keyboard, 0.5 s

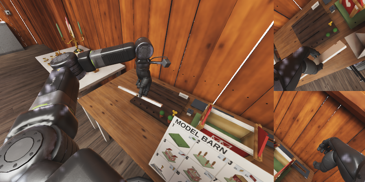R 539 146 41, 21 86 46, 36 -50 78, 40, tips 15 20 124, 21 74 125, 4 74 125, -12 75 122, -27 77 109. L 16 369 374, -35 79 -50, -45 -61 -65, 31, tips 17 -46 122, 22 -93 128, 2 -91 127, -10 -40 66, -22 -39 60. Base. Head 35 42. Camera 1437, -1 67 74, 100 1 0

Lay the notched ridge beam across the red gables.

R> d1 L> x15 B 28 -20 -15.6
